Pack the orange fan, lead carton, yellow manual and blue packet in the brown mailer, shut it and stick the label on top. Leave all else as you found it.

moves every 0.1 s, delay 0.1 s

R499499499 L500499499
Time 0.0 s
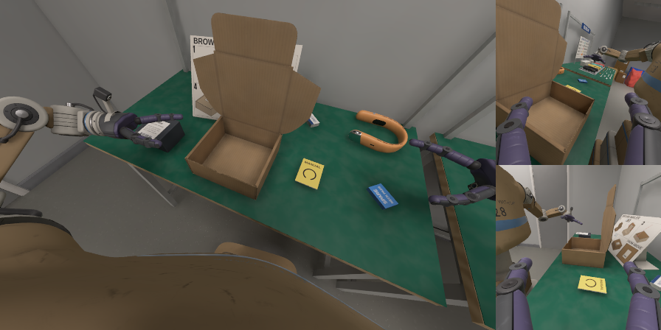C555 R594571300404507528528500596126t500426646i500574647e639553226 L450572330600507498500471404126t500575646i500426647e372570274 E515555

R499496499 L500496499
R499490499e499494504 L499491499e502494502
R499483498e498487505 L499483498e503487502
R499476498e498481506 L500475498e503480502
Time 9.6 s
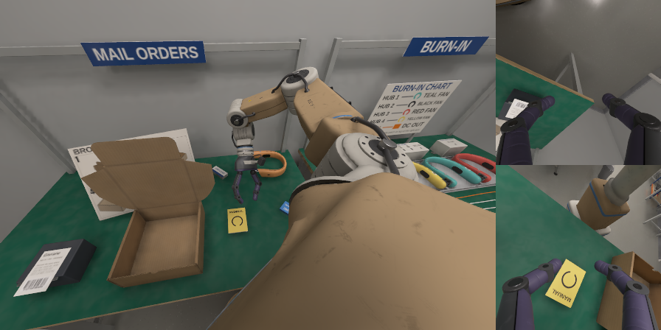C542 R502618340507573432425459448046t500468646i500531647e537536363 L354601219468594514435489425067t500542646i500458647e392523160 E443542

R524505548520479508500
R525505549520479508500
R526506550521478509500
R525506549521478509500
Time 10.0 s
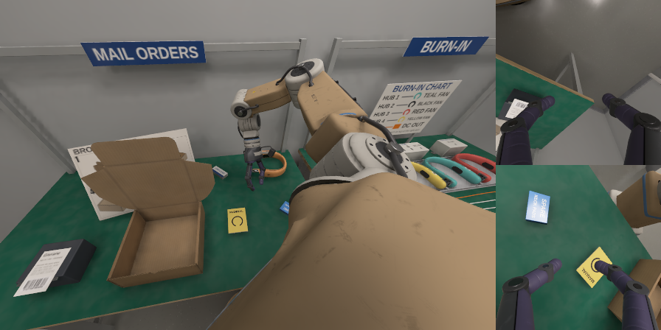C542 R511621360513588455447468421046t500468646i500531647e540532363 L354601219468594514435489425067t500542646i500458647e392523160 E443542

R525506549521478508500
R525506549521479508500
R525507548520479508500e536514495
R524506546519480508500e537518493
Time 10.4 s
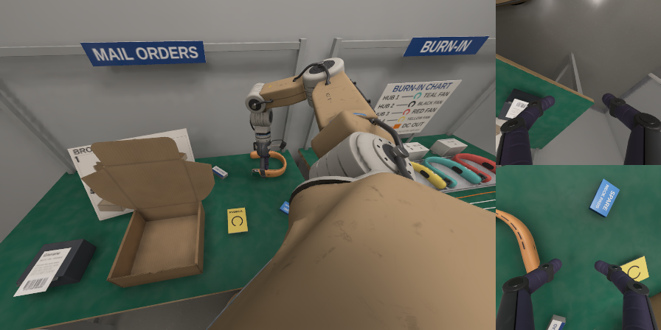C542 R521625381510598485477487403046t500468646i500531647e551532361 L354601219468594514435489425067t500542646i500458647e392523160 E443542

R522505539517484507500e532517492
R515502527513488505500
R508500514
hold
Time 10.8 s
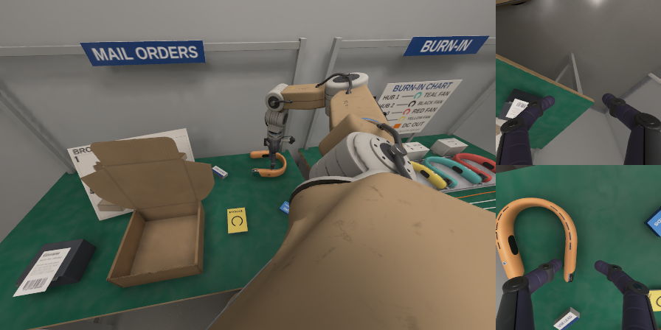C542 R528627398501600507501507400046t500468646i500531647e564538358 L354600219468594514435489425067t500542646i500458647e391523159 E443542

R500498500502500500500
hold
hold
hold
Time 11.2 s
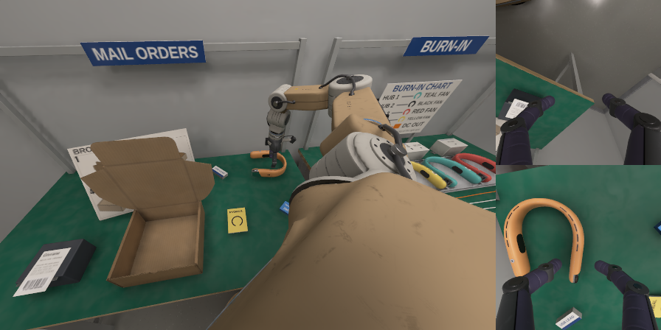C542 R529627399500599511502511401046t500468646i500531647e565538358 L354601219468594514435489425067t500542646i500458647e392523160 E443542

hold
hold
R500498498
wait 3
R501508499
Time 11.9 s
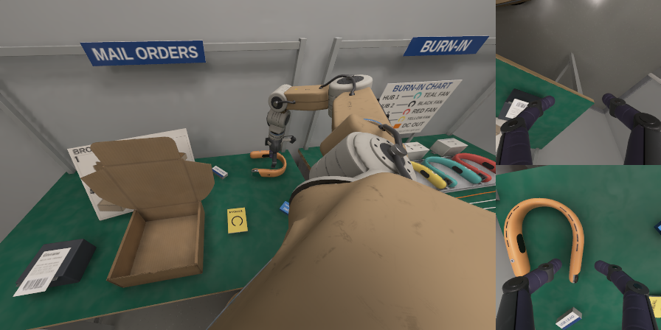C542 R529627399500599511502511401046t500468646i500531647e565538358 L354600219468594514435489425067t500542646i500458647e391523160 E443542

R501519501
R500531502e487509505 Le499500502
R500536503500500501500
R501534502
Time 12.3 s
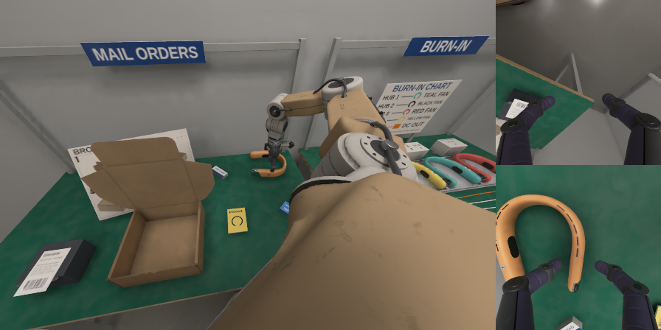C542 R529637400500599510502510401046t500468646i500531647e562540359 L354601219468594514435489425067t500542646i500458647e391523160 E443542

R500526502t500505500i500495500
R500519501
R500516500t500505500i500495500
R501509500t500503499i500495499
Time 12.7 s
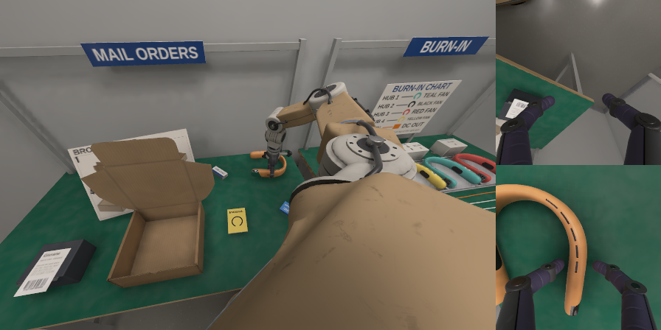C542 R529649401500599510502510401038t500472646i500527647e557545360 L354601219468594514435489425067t500542646i500458647e391523160 E443542

Rt500512497i500483495
Rt500505499i500493499
R500498498t500511497i500486496
Rt500517494i500476490
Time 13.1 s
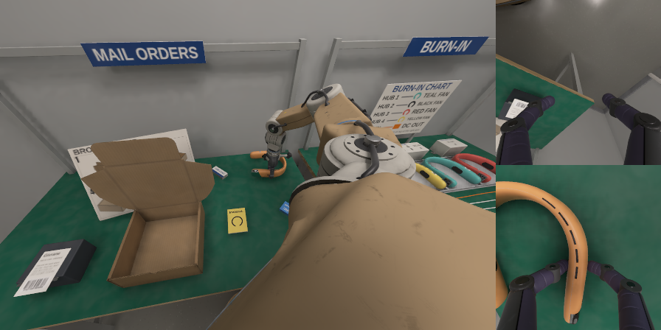C542 R529651402500599510502510401023t500479645i500519645e556546361 L354601219468594514435489425067t500542646i500458647e391523160 E443542

Rt500526488i500465480
Ri500466481
Rt500527487i500464480
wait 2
R500491499
R500484499
R500478499499499500500
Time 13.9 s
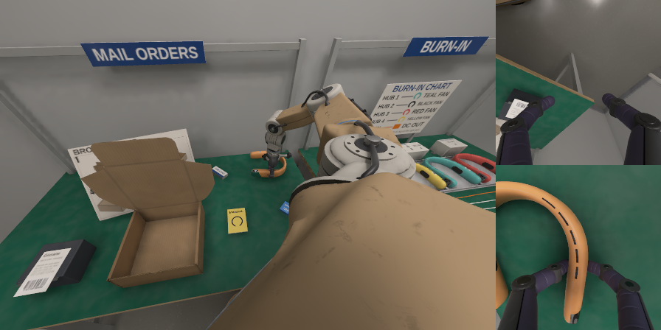C542 R529650402499599510502510401019t500481645i500517645e556545360 L354601219468594514435489425067t500542646i500458647e391523159 E443542

R501475499497500500500
R500467498494501499500
R498461494491502499500
R494465480491508500500
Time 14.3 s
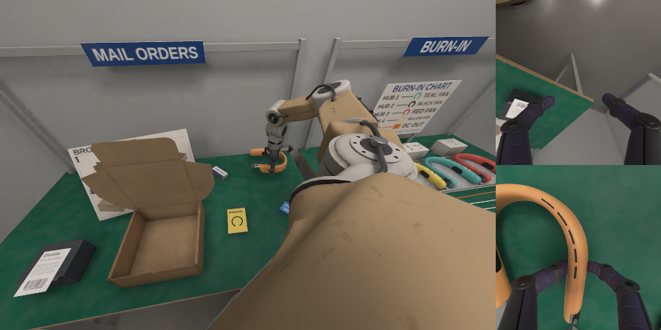C542 R529640401500600505502505400020t500481645i500517645e558542360 L354601219468594514435489425067t500542646i500458647e391523159 E443542

R490473465493515501500
R488483452496521500500
R485489445497524500500
R483493443498524500500
